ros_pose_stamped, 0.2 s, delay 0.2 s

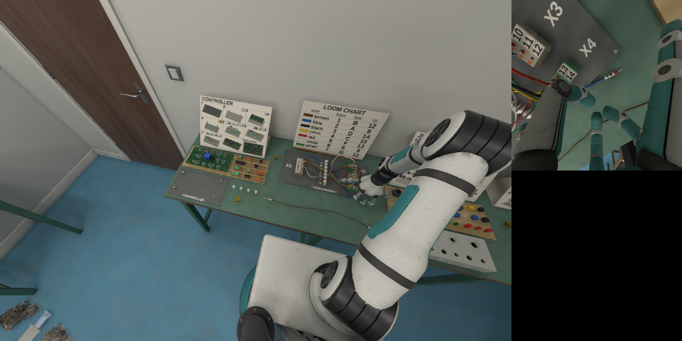R 535 -201 919, 0 1 -100, -98 20 1, 18, tips 0 -17 133, 113 -36 129, 10 14 133, -10 14 133, -112 -37 129. Base. Camera 12 203 1761, 53 14 -83, 25 -97 0
pose: {position: {x: 0.5352, y: -0.2010, z: 0.9194}, orientation: {x: 0.634, y: -0.773, z: -0.004, w: 0.000}}
gripper: {position: 0.0178}
thumb: {thumb_x: 0.0000, thumb_y: -0.0168, thumb_z: 0.1329}
index: {index_x: 0.1130, index_y: -0.0364, index_z: 0.1288}
middle: {middle_x: 0.0099, middle_y: 0.0140, middle_z: 0.1325}
ring: {ring_x: -0.0098, ring_y: 0.0135, ring_z: 0.1328}
little: {little_x: -0.1124, little_y: -0.0369, little_z: 0.1295}
base: {forward: 0.0000, left: 0.0000, turn_left: 0.000}

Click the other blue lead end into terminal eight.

pose: {position: {x: 0.5355, y: -0.2027, z: 0.9063}, orientation: {x: 0.631, y: -0.776, z: -0.002, w: 0.000}}
gripper: {position: 0.0176}
thumb: {thumb_x: 0.0000, thumb_y: -0.0165, thumb_z: 0.1324}
index: {index_x: 0.1137, index_y: -0.0371, index_z: 0.1280}
middle: {middle_x: 0.0092, middle_y: 0.0133, middle_z: 0.1323}
ring: {ring_x: -0.0095, ring_y: 0.0135, ring_z: 0.1325}
little: {little_x: -0.1128, little_y: -0.0371, little_z: 0.1294}
base: {forward: -0.0001, left: 0.0000, turn_left: 0.000}
